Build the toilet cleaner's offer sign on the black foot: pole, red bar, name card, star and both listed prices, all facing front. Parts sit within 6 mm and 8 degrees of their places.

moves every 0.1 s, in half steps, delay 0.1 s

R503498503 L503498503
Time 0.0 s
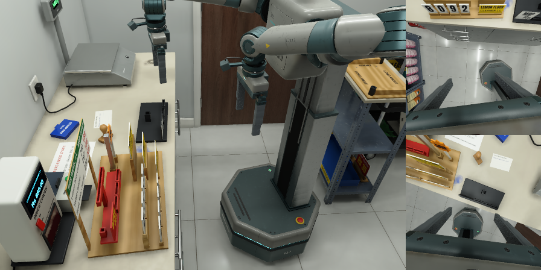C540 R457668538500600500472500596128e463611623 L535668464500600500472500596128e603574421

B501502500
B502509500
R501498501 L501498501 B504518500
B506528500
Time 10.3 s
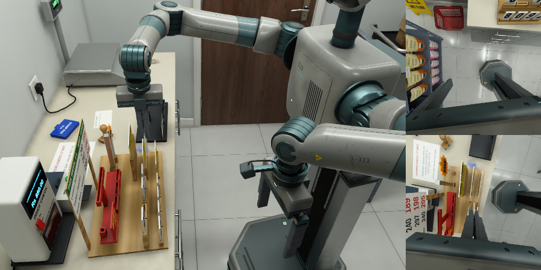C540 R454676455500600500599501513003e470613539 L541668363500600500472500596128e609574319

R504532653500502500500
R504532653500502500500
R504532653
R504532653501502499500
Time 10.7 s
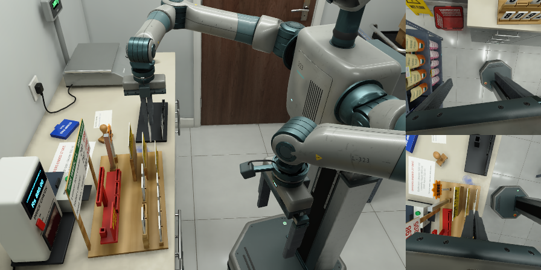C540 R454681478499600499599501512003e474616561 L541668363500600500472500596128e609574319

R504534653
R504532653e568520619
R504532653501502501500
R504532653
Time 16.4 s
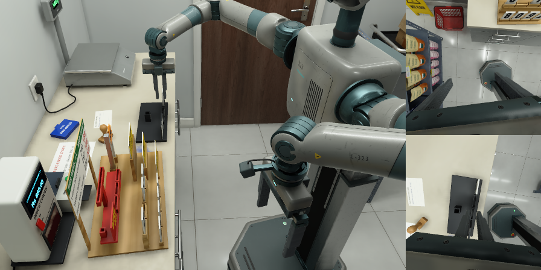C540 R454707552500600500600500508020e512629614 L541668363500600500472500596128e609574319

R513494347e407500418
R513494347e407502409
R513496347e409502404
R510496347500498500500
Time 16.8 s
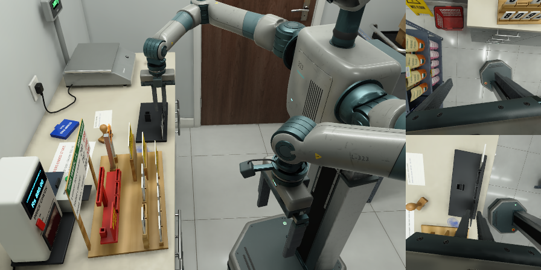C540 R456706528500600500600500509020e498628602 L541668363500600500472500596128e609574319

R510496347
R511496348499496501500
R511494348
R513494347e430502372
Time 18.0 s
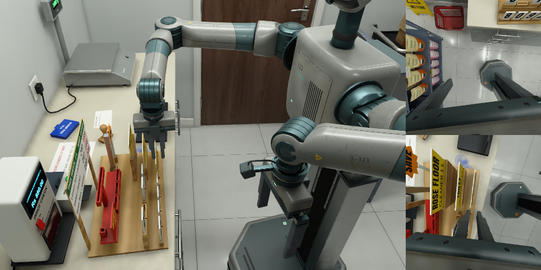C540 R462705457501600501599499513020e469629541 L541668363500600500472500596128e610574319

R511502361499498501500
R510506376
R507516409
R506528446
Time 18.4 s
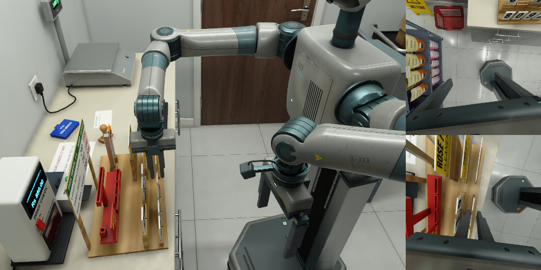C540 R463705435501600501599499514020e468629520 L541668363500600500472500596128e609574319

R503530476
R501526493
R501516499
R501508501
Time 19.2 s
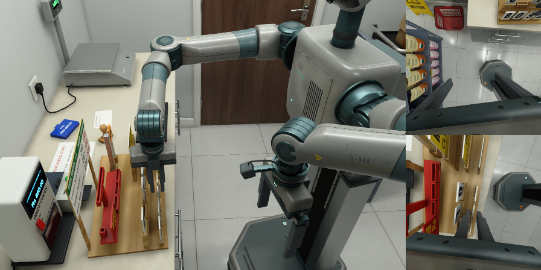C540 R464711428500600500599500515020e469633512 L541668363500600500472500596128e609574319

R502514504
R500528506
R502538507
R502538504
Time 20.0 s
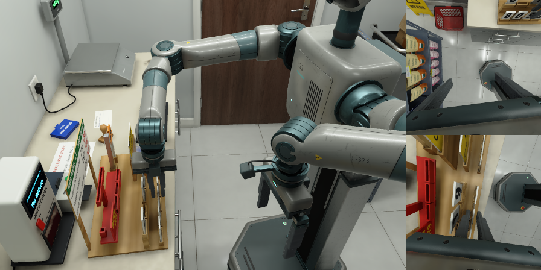C540 R464718428500600500599500515020e469637512 L541668363500600500472500596128e609574319

hold
hold
hold
R502498504499500499480
hold
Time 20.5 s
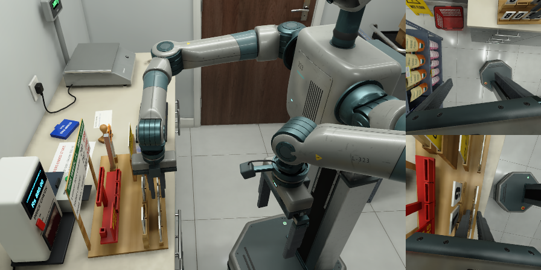C540 R464719428500600500599500515020e470638512 L541668363500600500472500596128e609574319

hold
hold
R503486503
R503464503
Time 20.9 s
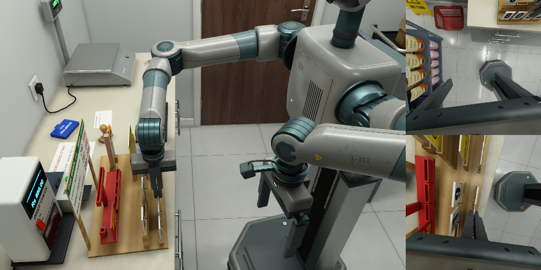C540 R464719428501600500599499515003e469638513 L541668363500600500472500596128e609574319

R503436503
R503414503
R503398506
R502392510
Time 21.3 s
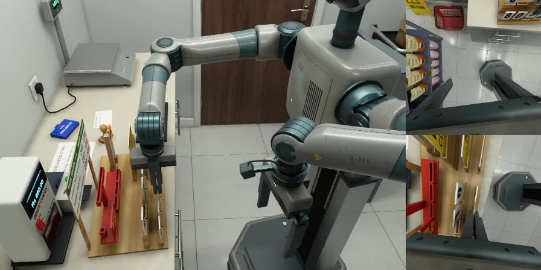C540 R464712428501600499599499515003e469634513 L541668363500600500472500596128e609574319

R500388521
R497390536
R497396557
R497408581
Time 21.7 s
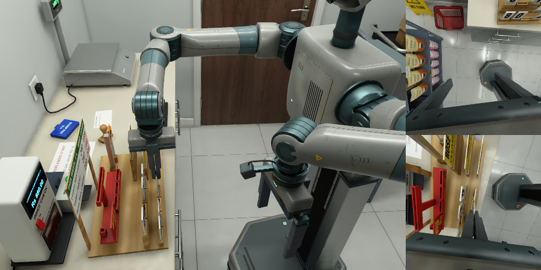C540 R463695430501600499599500515003e469625516 L541668363500600500472500596128e609574319

R496430605500502500500
R496454626
R495478639
R494496646500502500500e518498638
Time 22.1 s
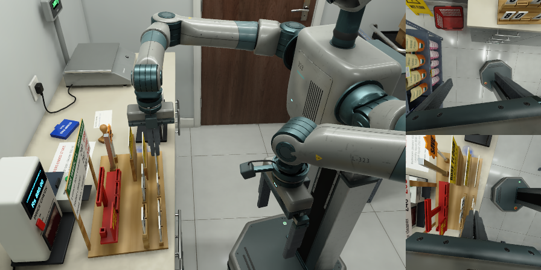C540 R462683444500600499599500514003e468618530 L541668363500600500472500596128e609574319

R496506650
R494512652501504499500
R496516653
R494518655
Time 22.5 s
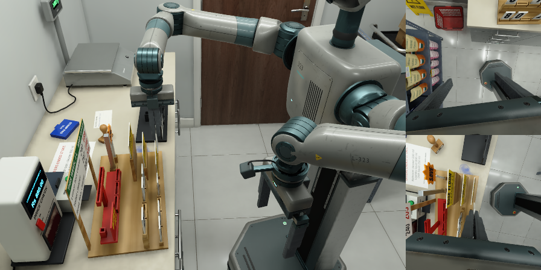C540 R461683466500600499599500513003e471618552 L541668363500600500472500596128e609574319

R494518655
R493516653501502501500
R493516653501504501500e567508626
R494516652
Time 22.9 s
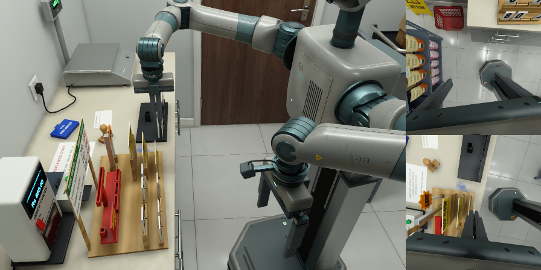C540 R459686490501600499599500512003e479621573 L541668363500600500472500596128e609574319

R494516652
R496516650500502500500
R494516652
R494516652500504500500
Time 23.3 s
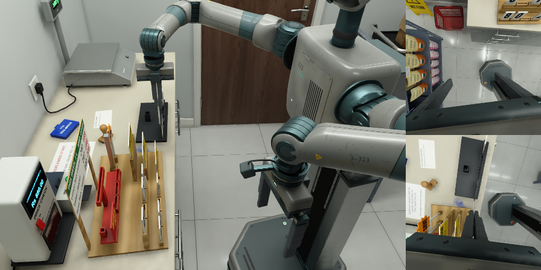C540 R457689513500600499599500510003e490623592 L541668363500600500472500596128e609574319

R494516652
R494516652
R496520650503502500500
R495530647503502500500e581510560
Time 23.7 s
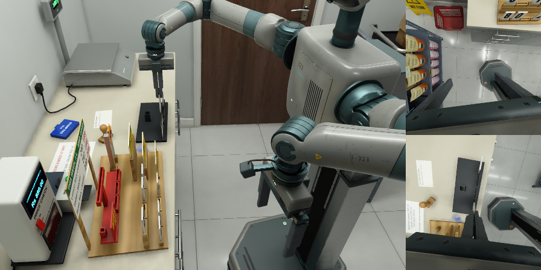C540 R455692536500600498600500509003e504626607 L541668363500600500472500596128e609574319

R496548629e567512548
R498568601501502501500e550512535
R499576567
R502570537
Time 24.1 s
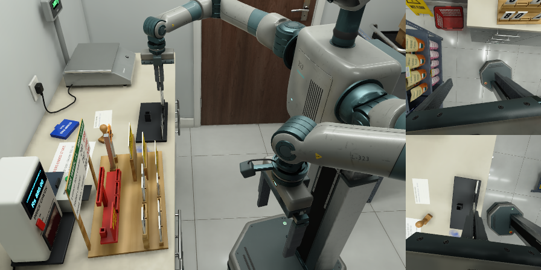C540 R454698557500600499600500508003e515627616 L541668363500600500472500596128e609574319

R501554517
R502536507
R501522501
hold
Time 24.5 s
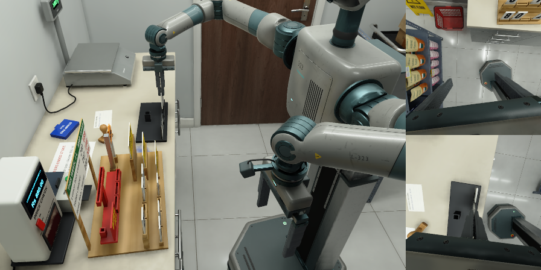C540 R454708561500600499600500507003e517629617 L541668363500600500472500596128e609574319

hold
hold
hold
hold
hold
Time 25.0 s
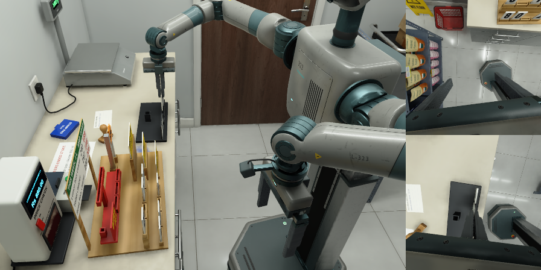C540 R453710561500600500600500507003e517630617 L541668363500600500472500596128e609574319

R503498497
R504498496
hold
hold
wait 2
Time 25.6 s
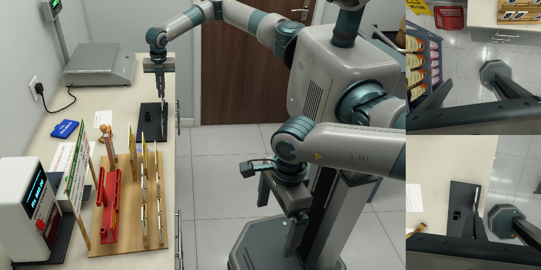C540 R454710561500600500600500507003e517630617 L541668363500600500472500596128e609574319

R503500500
R503502500501502499500
R504506498
R503508497
R501512499500500500500
R503512500
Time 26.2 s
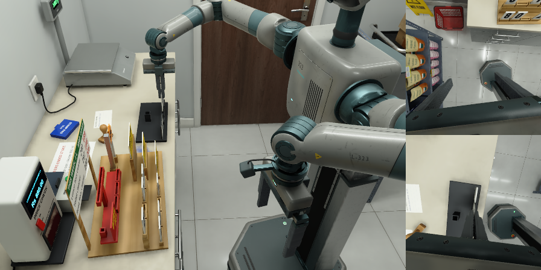C540 R454711561501600500600499507003e516630617 L541668363500600500472500596128e609574319

R503514500
R503514500
R503514500
R503514500
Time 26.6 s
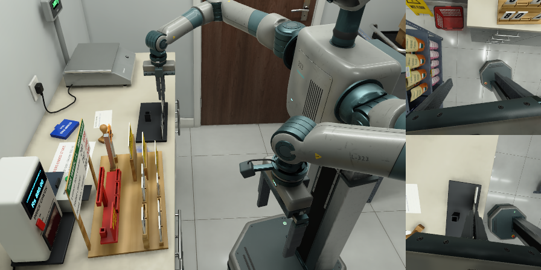C540 R454713561500600500600500507003e516631617 L541668363500600500472500596128e609574319

R503514500
R503514500
R501514501
R501512501
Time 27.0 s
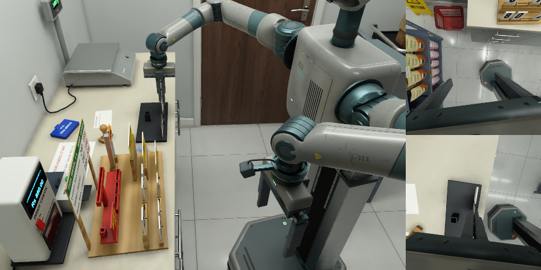C540 R454716561501600500600499507003e516631617 L541668363500600500472500596128e609574319

R501508501
R503504500
hold
hold
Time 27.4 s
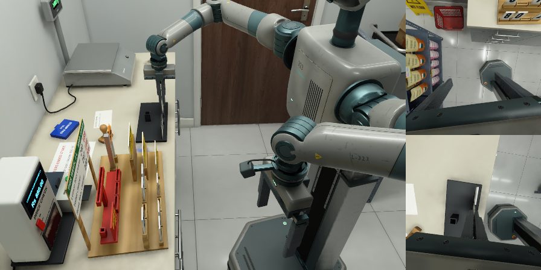C540 R454717561500600500600500507003e516632616 L541668363500600500472500596128e609574319

R503500500500500500517
hold
hold
hold
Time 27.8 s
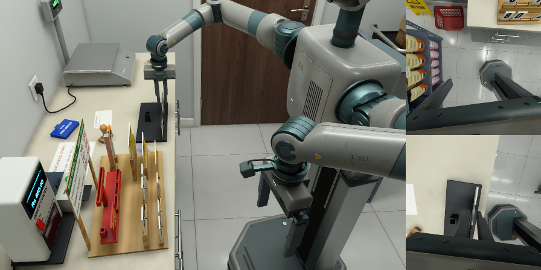C540 R454718561500600500600500507020e516632616 L541668363500600500472500596128e609574319

R501486499
R500466500
R501448487
R504438460
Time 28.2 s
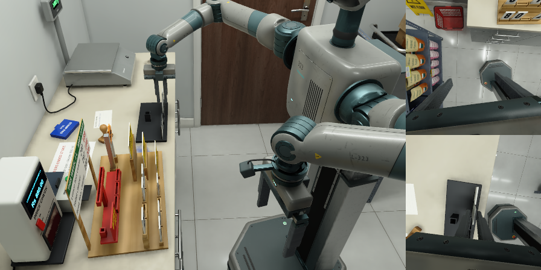C540 R454716561500600500600500507020e516632617 L541668363500600500472500596128e609574319

R506446425500498500500
R508462391e436492455
R508478369e422492443
R509488357500496500500
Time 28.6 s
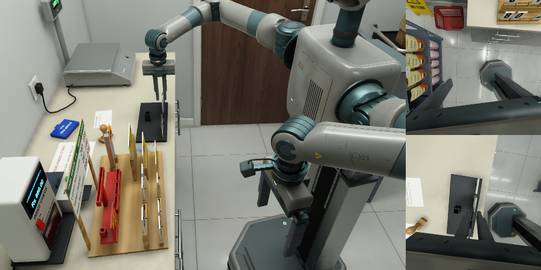C540 R454708552500600500600500507020e512630614 L541668363500600500472500596128e609574319

R509492354
R510492352500496500500
R510494352
R510494352500496500500
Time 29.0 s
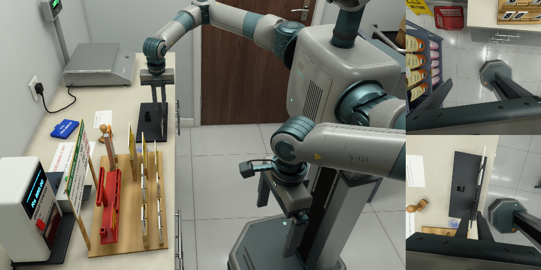C540 R456707530500600500600500509020e499630603 L541668363500600500472500596128e609574319

R510494352e416500396
R510494352
R510494352499498501500
R510494352499498501500
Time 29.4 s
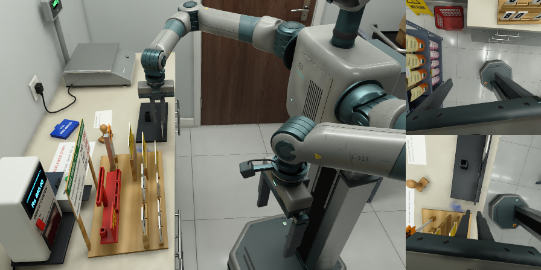C540 R457706507500600501599500510020e486630587 L541668363500600500472500596128e609574319

R510494352499496501500
R509494354e442500371
R512494354
R509494354500496500500
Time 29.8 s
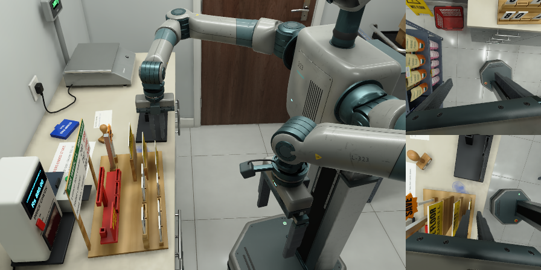C540 R459705484500600500599500512020e476631567 L541668363500600500472500596128e609574319

R510496355
R509496354
R509498362499496501500
R508502375
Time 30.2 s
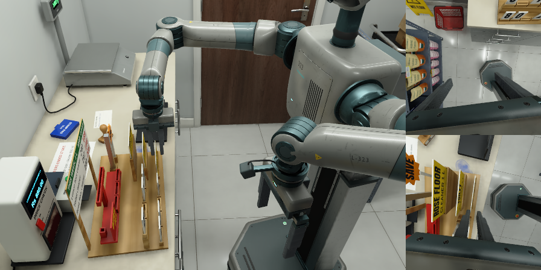C540 R460705462500600501599499513020e470631546 L541668363500600500472500596128e609574319

R507512401
R505524435
R504530466
R502528489
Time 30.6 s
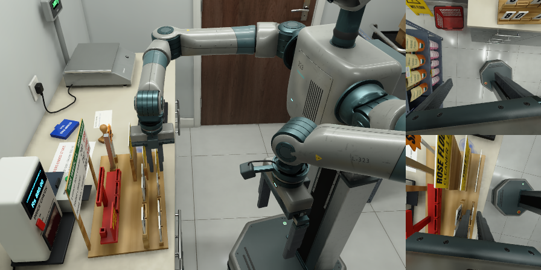C540 R461707444500600501599500515020e468632529 L541668362500600500472500596128e609574319

R501520499
hold
R501504501
hold
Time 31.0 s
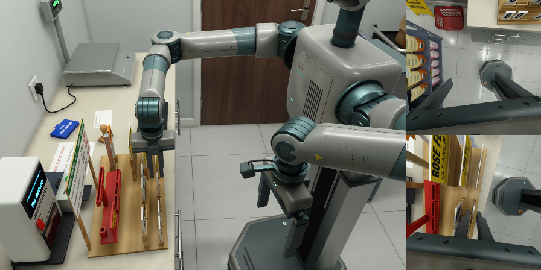C540 R461710443500600501599500515020e468635527 L541668363500600500472500596128e609574319

hold
hold
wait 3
R500498506
R502498507
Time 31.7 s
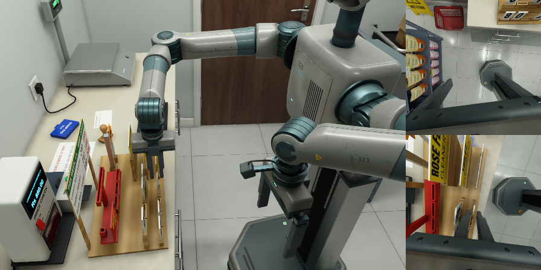C540 R462711443500600500599500515020e468635527 L541668363500600500472500596128e609574319

hold
hold
hold
hold
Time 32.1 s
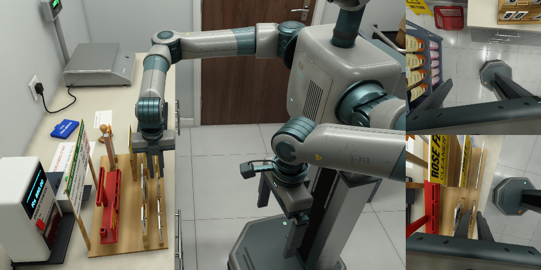C540 R462711443500600500599500515020e468635528 L541668363500600500472500596128e609574319

R501514501499500499500
R501528501
R500540503
R500540503e501518496
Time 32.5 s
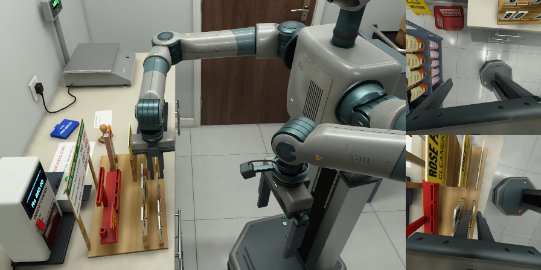C540 R461713443500600500599500515020e468636528 L541668363500600500472500596128e609574319

R503532503
R501522501
hold
hold
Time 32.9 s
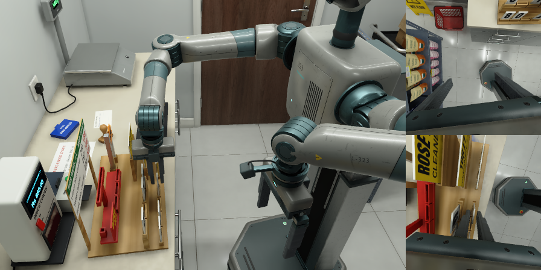C540 R461718443500600500599500515020e469638527 L541668363500600500472500596128e609574319

hold
hold
R502500504499500501480
hold
hold
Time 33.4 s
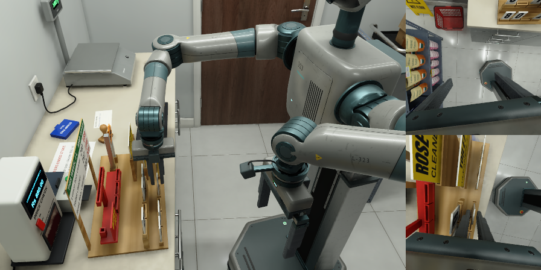C540 R461719443500600500599500515009e469639527 L541668363500600500472500596128e609574319

R501498501500500500500
R501494501
R501476501
R500450503
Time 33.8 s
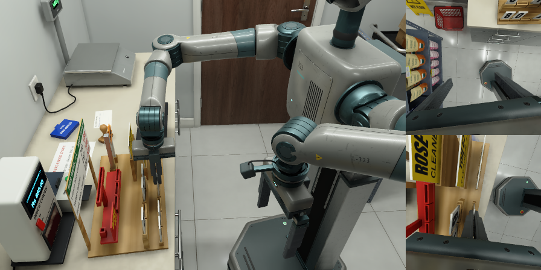C540 R461719443500600500599500515003e469639527 L541668363500600500472500596128e609574319

R502422507
R502404515
R504394531
R507396552
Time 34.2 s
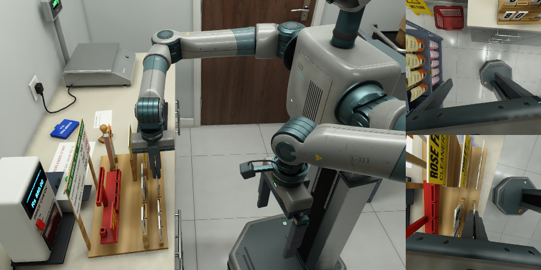C540 R461710444500600499599500515003e468634529 L541668363500600500472500596128e609574319

R508408578500502500500
R510424604
R513446625
R515464641501504499500
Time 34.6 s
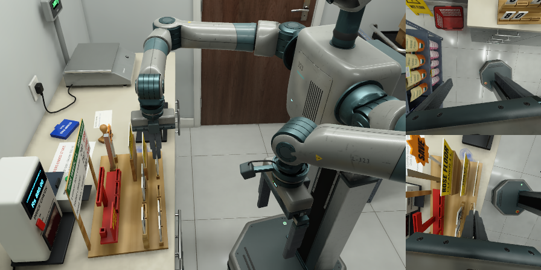C540 R462695453499600499599501514003e469626539 L541668363500600500472500596128e609574319

R514478648
R516486652501504499500e545490638
R516490652
R517490654500504500500
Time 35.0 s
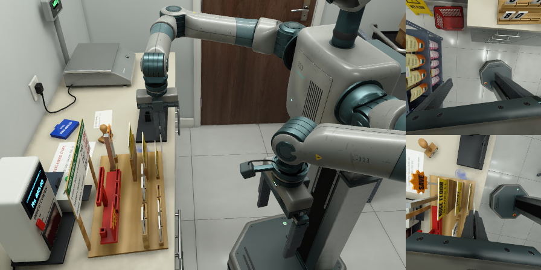C540 R463691475500600499599500513003e473623560 L541668363500600500472500596128e609574319

R517490654
R516488655501504499500
R514490654501504499500
R511490654e590500620
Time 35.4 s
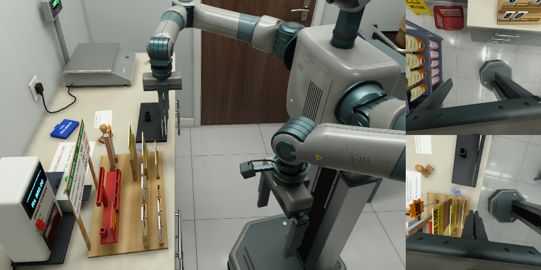C540 R465689498499600499599501511003e483623582 L541668363500600500472500596128e609574319

R506490651e594502613
R497490652500504500500e595500600
R480492647e589504587
R463500642501504501500e578508571
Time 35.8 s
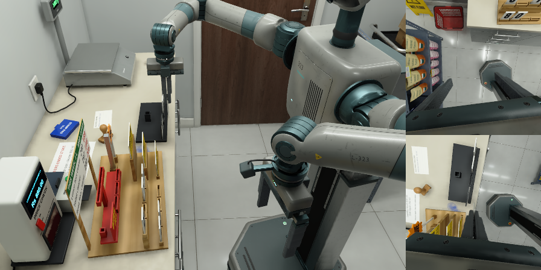C540 R465688522500600499600500509003e497623601 L541668363500600500472500596128e609574319

R453530622e556514546
R449564600
R461592570501502501500
R474600544
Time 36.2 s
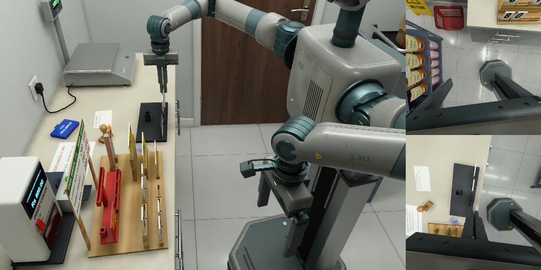C540 R458691541500600499600500508003e508625611 L541668363500600500472500596128e609574319

R488590522
R496570510
R500548503
R501530501
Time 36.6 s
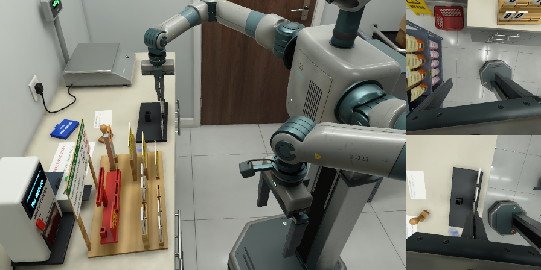C540 R455706547500600499600500507003e510630612 L541668363500600500472500596128e609574319

R501516499500500500500
hold
hold
hold
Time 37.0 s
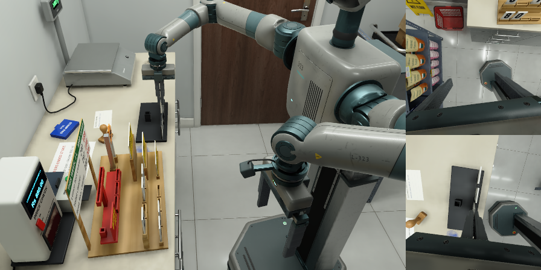C540 R454710547500600499600500507003e509631612 L541668363500600500472500596128e609574319

R503498500
hold
hold
hold
R504498498
hold
R503498497
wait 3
R504502498
R504504498501500499500
